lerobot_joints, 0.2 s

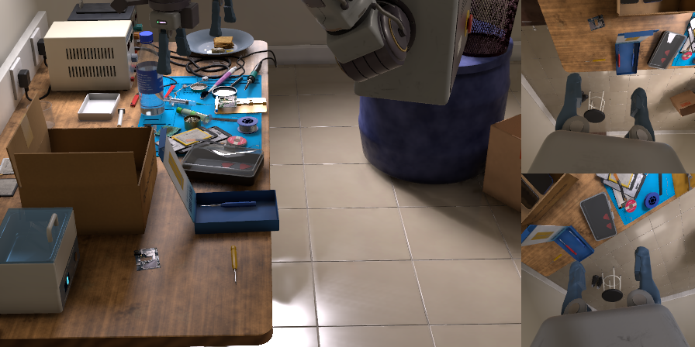R joints 146 4 30 99 29 -48 1, 408 -122 1081, 0 0 -100, 0 -100 0, 72. L joints 151 22 40 104 58 -49 -20, 381 194 1132, 0 0 -100, 0 -100 0, 72. Torso joints 528. Base. Camera -186 1457 1689, 27 -82 -50, -95 -30 -2
{"right_j1.pos": 145.8, "right_j2.pos": 3.7, "right_j3.pos": 30.1, "right_j4.pos": 98.9, "right_j5.pos": 29.3, "right_j6.pos": -48.1, "right_j7.pos": 1.2, "right_grip.pos": 100, "left_j1.pos": 151.0, "left_j2.pos": 22.2, "left_j3.pos": 39.5, "left_j4.pos": 103.6, "left_j5.pos": 58.3, "left_j6.pos": -48.5, "left_j7.pos": -20.3, "left_grip.pos": 100, "t1.pos": 528.3, "forward.pos": 0.0, "left.pos": 0.0, "turn_left.pos": 0.0}

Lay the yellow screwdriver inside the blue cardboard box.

{"right_j1.pos": 145.8, "right_j2.pos": 3.6, "right_j3.pos": 30.0, "right_j4.pos": 98.8, "right_j5.pos": 29.4, "right_j6.pos": -48.2, "right_j7.pos": 1.2, "right_grip.pos": 100, "left_j1.pos": 151.0, "left_j2.pos": 22.3, "left_j3.pos": 39.6, "left_j4.pos": 103.7, "left_j5.pos": 58.3, "left_j6.pos": -48.4, "left_j7.pos": -20.2, "left_grip.pos": 100, "t1.pos": 528.3, "forward.pos": -0.5, "left.pos": -0.2, "turn_left.pos": 0.1}
